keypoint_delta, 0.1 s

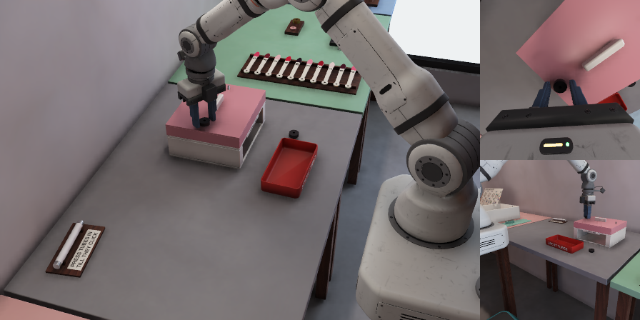R -109 865 1235, 0 100 0, 80 0 60, 38. Base. Camera 992, -1 63 78, 100 2 0

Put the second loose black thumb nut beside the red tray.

R500500500496501506503501495 B500500500
